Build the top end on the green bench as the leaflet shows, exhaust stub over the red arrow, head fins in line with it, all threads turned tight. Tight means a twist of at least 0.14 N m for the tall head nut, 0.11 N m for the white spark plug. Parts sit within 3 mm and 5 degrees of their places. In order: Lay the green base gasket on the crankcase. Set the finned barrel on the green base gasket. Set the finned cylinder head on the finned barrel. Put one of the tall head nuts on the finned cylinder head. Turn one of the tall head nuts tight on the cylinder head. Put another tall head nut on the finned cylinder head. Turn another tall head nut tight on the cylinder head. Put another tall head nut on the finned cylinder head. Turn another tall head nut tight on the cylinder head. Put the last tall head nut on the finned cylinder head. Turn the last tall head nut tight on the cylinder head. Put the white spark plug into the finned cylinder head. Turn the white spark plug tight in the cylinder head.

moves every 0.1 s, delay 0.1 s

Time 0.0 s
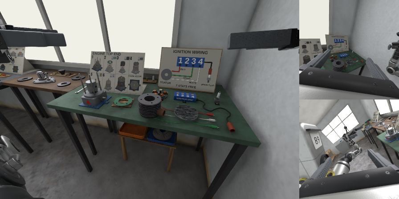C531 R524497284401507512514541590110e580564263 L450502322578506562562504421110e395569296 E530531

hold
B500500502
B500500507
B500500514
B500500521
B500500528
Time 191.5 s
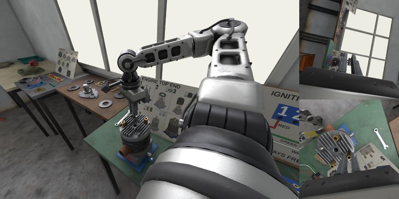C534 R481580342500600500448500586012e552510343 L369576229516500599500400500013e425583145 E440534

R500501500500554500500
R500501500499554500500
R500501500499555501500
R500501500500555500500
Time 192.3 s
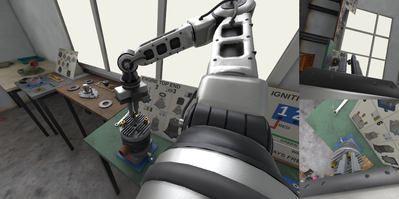C534 R481580342500600500588500548012e549499339 L369576229516500599500400500013e425583145 E440534

R500501501500554500500
R500501501500555500500
R500501501500555501500
R500501500500555501500
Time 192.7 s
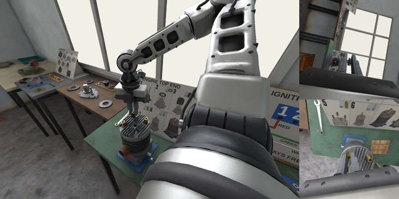C534 R481580342500600501595500470012e545492336 L369576230516500599500400500013e425583145 E440534

R500501500500555500500
R500501500499551500510
R500501501499532500509
R500500501500512500500
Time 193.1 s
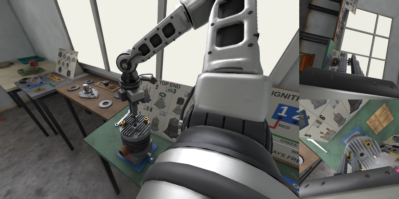C534 R481581342500600500546500411018e540484332 L369576229516500599500400500013e425583145 E440534

hold
hold
hold
R500500500500477500500
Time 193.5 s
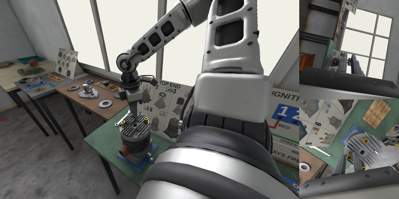C534 R481581342500600500536500407021e539483331 L369576229516500599500400500013e425583145 E440534

R500500500500455500500
R500500500500446500500
R500500500500446500500
R500501500501445500500
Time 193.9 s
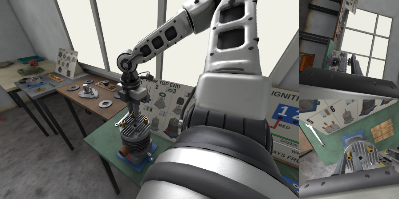C534 R481581342500600500584500445021e543489334 L369576229516500599500400500013e425583145 E440534

R500500500501445500500
R500500500500445500500
R500500500500446500500
R500500500500446500500
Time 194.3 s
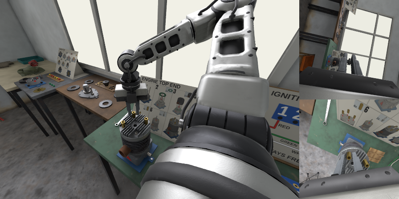C534 R481581342500600500597500523021e548497338 L369576229516500599500400500013e425583145 E440534

R500500500501445500500
R500500500501445500500
R500500500500445499500
R500500500500445499500
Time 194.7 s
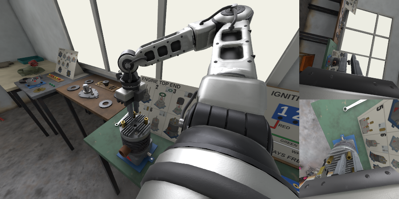C534 R481581342500600500551500586021e550504341 L369576229516500599500400500013e425583145 E440534

R500501500500446500500
R500501500500446500500
R500500500500445500500
R500500500500445500500
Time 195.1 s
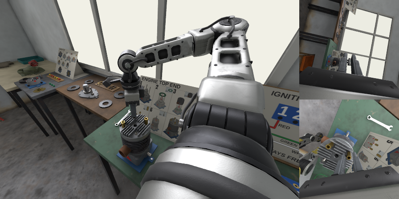C534 R481581342500600500474500597021e552509343 L369576229516500599500400500013e425583145 E440534

R500500500501445500500
R500500500501445500500
R500500500500446499500
R500500500500446499500
